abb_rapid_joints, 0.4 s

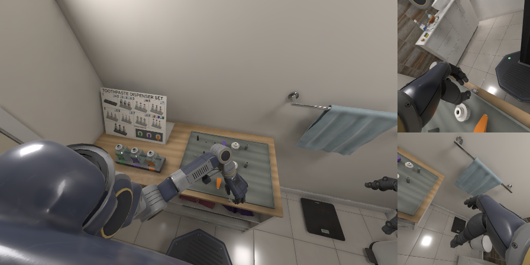R joints 50 34 -13 117 35 -115 -17, 412 -361 334, 0 0 -100, 100 9 0, 96, tips 15 -12 123, 21 106 124, 4 106 125, -13 107 122, -28 104 102. L joints 14 17 -44 82 49 -89 -82, 352 -10 78, 0 -1 -100, 38 93 -1, 22, tips 15 -28 124, 23 -65 125, 6 -65 125, -10 -40 66, -21 -39 60. Torso joints 713. Base. Head 26 50. Camera 103 33 770, 57 28 -77, 44 -90 0
T_ROB_R: MoveAbsJ [50.2,34.0,-13.3,117.1,35.0,-115.3,-17.0], vmax, fine, tool0;
T_ROB_R: g_MoveTo 96.0;
T_ROB_R: Set_thumb [15.0,-12.0,123.1];
T_ROB_R: Set_index [21.1,105.7,124.2];
T_ROB_R: Set_middle [4.0,106.2,125.3];
T_ROB_R: Set_ring [-12.5,106.7,121.6];
T_ROB_R: Set_little [-28.1,104.4,102.2];
T_ROB_L: MoveAbsJ [13.9,17.4,-43.9,81.7,49.0,-88.9,-81.6], vmax, fine, tool0;
T_ROB_L: g_MoveTo 21.6;
T_ROB_L: Set_thumb [15.3,-28.5,124.4];
T_ROB_L: Set_index [23.4,-65.1,125.4];
T_ROB_L: Set_middle [6.2,-65.0,125.3];
T_ROB_L: Set_ring [-10.0,-40.3,66.1];
T_ROB_L: Set_little [-21.4,-39.3,59.7];
Set_torso [713.4];
Set_base [0.0,0.0,0.0];
Set_head [26.1,50.1];

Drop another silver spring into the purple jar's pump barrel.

T_ROB_R: MoveAbsJ [50.2,34.0,-13.3,117.0,35.0,-115.2,-17.0], vmax, fine, tool0;
T_ROB_L: MoveAbsJ [13.8,16.3,-44.2,78.8,47.8,-86.0,-83.4], vmax, fine, tool0;
T_ROB_L: Set_thumb [15.1,-28.4,124.4];
T_ROB_L: Set_middle [6.1,-64.6,125.3];
T_ROB_L: Set_ring [-10.1,-40.3,65.4];
T_ROB_L: Set_little [-21.2,-39.3,59.7];
Set_base [0.0,0.1,0.0];
